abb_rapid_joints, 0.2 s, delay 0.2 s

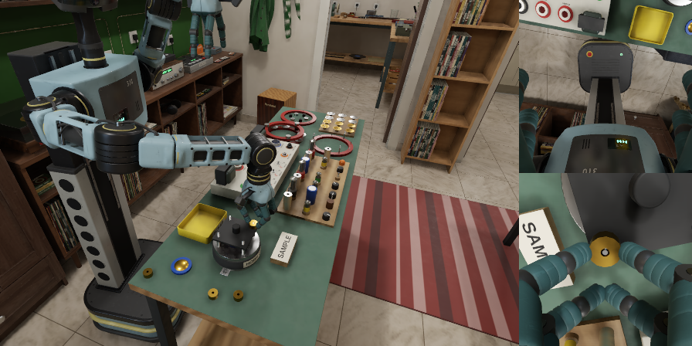R joints 95 27 -106 64 -80 80 57, 591 -191 103, 0 0 -100, -92 38 0, 18, tips 19 -17 131, 19 17 131, -19 6 128, -19 -7 127. L joints 154 -6 -128 47 -18 111 -46, 412 0 510, 0 0 -100, 0 -100 0, 112, tips 19 66 131, 19 -66 131, -19 -66 131, -19 66 131. Torso joints 674. Base. Camera 702 -811 680, -14 82 -56, 98 19 3
T_ROB_R: MoveAbsJ [94.8,27.4,-106.0,63.8,-80.4,79.5,57.4], vmax, fine, tool0;
T_ROB_R: g_MoveTo 17.7;
T_ROB_R: Set_thumb [18.6,-17.0,130.7];
T_ROB_R: Set_index [18.6,16.9,130.9];
T_ROB_R: Set_middle [-18.6,5.8,127.7];
T_ROB_R: Set_ring [-18.6,-7.1,127.5];
T_ROB_L: MoveAbsJ [153.8,-6.2,-127.5,46.5,-18.4,111.2,-46.1], vmax, fine, tool0;
T_ROB_L: g_MoveTo 111.7;
T_ROB_L: Set_thumb [18.6,66.1,131.0];
T_ROB_L: Set_index [18.6,-66.1,131.0];
T_ROB_L: Set_middle [-18.6,-66.1,131.0];
T_ROB_L: Set_ring [-18.6,66.1,131.0];
Set_torso [673.8];
Set_base [0.0,0.0,0.0];

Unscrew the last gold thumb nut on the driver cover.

T_ROB_R: MoveAbsJ [94.4,32.3,-103.8,72.2,-83.2,80.2,-3.5], vmax, fine, tool0;
T_ROB_R: g_MoveTo 3.8;
T_ROB_R: Set_thumb [18.7,-14.7,130.2];
T_ROB_R: Set_index [18.6,14.4,129.9];
T_ROB_R: Set_middle [-18.6,4.2,127.1];
T_ROB_R: Set_ring [-18.6,-5.6,126.9];
T_ROB_L: MoveAbsJ [153.8,-6.3,-127.5,46.3,-18.4,111.3,-46.1], vmax, fine, tool0;
